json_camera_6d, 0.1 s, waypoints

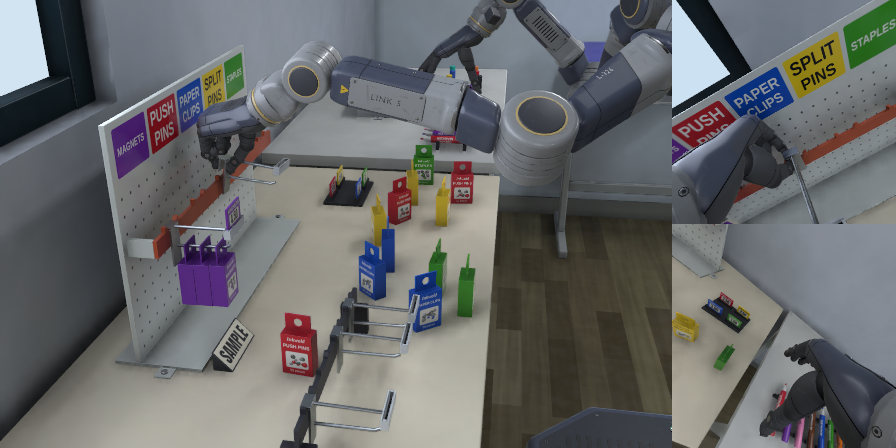R 249 -295 1662, 3 92 40, -98 -6 21, 96, tips 15 -12 123, 21 106 124, 4 106 125, -13 107 122, -28 104 102. L -172 -92 1163, -19 75 63, 94 33 -11, 1, tips 16 -35 124, 16 -58 125, 7 -45 63, -10 -43 56, -22 -42 51. Base. Camera 1388, -3 -92 -40
{"right": {"position": [0.249, -0.295, 1.662], "rotation": [-0.218, 0.397, -0.891, -0.975, -0.059, 0.212], "gripper": 0.096, "thumb": [0.015, -0.012, 0.123], "index": [0.021, 0.106, 0.124], "middle": [0.004, 0.106, 0.125], "ring": [-0.013, 0.107, 0.122], "little": [-0.028, 0.104, 0.102]}, "left": {"position": [-0.172, -0.092, 1.163], "rotation": [0.292, -0.568, 0.769, 0.937, 0.330, -0.112], "gripper": 0.001, "thumb": [0.016, -0.035, 0.124], "index": [0.016, -0.058, 0.125], "middle": [0.007, -0.045, 0.063], "ring": [-0.010, -0.043, 0.056], "little": [-0.022, -0.042, 0.051]}, "base": [0.000, 0.000, 0.000]}

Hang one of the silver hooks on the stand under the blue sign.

{"right": {"position": [0.249, -0.295, 1.663], "rotation": [-0.218, 0.397, -0.892, -0.976, -0.059, 0.212], "gripper": 0.096, "thumb": [0.015, -0.012, 0.123], "index": [0.021, 0.106, 0.124], "middle": [0.004, 0.106, 0.125], "ring": [-0.013, 0.107, 0.122], "little": [-0.028, 0.104, 0.102]}, "left": {"position": [-0.181, -0.084, 1.170], "rotation": [0.291, -0.568, 0.770, 0.938, 0.330, -0.111], "gripper": 0.000, "thumb": [0.018, -0.050, 0.118], "index": [0.018, -0.045, 0.120], "middle": [0.007, -0.045, 0.063], "ring": [-0.010, -0.042, 0.056], "little": [-0.022, -0.042, 0.051]}, "base": [0.000, 0.000, 0.000]}
